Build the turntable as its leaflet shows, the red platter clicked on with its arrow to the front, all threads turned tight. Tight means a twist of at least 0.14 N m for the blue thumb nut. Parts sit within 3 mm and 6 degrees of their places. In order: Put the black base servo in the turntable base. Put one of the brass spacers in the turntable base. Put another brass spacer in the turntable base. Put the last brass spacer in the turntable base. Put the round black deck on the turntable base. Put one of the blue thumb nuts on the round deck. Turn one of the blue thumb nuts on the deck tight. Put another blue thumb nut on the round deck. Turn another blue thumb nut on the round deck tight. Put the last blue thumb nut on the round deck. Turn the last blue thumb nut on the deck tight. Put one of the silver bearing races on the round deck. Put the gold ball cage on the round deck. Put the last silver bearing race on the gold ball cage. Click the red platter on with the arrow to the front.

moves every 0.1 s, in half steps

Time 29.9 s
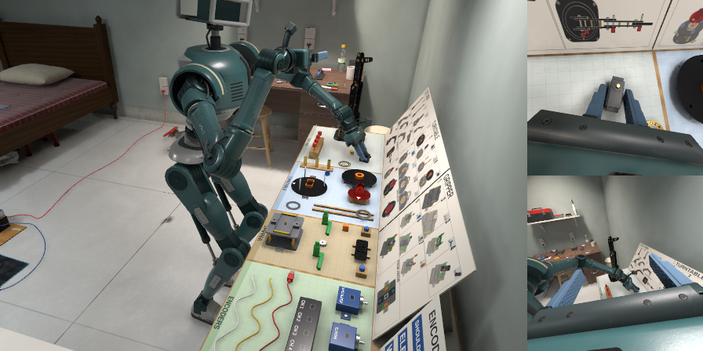C529 R539563560556506583583491445110e476622485 L616689625545583468442500418030e546619699

L499496497514500520500
L499498497509500512500
L500500500503500506500
L502498501
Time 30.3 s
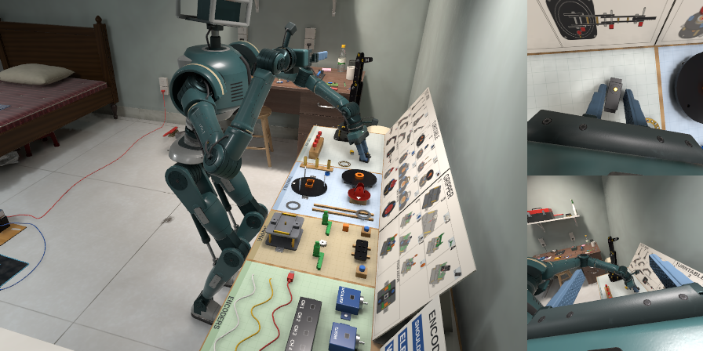C529 R538563560556506583583491445110e476622485 L616688625536590474442500419030e549617694

L500498500500500500500
hold
L500500500500500500480
hold
